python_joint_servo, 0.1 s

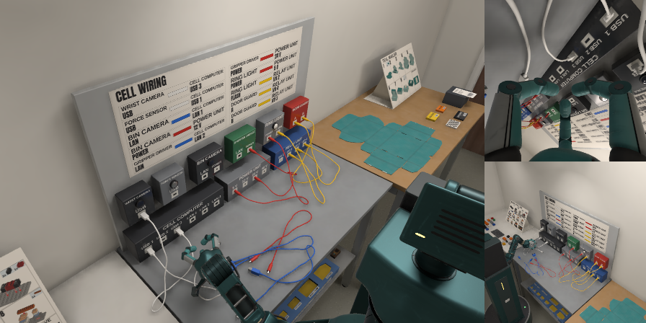R joints 77 32 107 -27 -113 8, 91 -578 87, -32 -89 -31, 13 -37 92, 23, tips 0 -20 136, 17 10 136, -17 10 136. Torso joints 484. Base. Camera 512 5 976, -58 -54 -61, -69 72 1
arm.servo_j([1.338, 0.561, 1.871, -0.477, -1.980, 0.138])
arm.gripper.move(0.023)
arm.move_thumb(0.000, -0.020, 0.136)
arm.move_index(0.017, 0.010, 0.136)
arm.move_middle(-0.017, 0.010, 0.136)
torso.move(0.484)
base.move(0.000, 0.000, 0.000)

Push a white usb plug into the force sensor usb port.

arm.servo_j([1.315, 0.584, 1.821, -0.682, -1.994, -0.194])
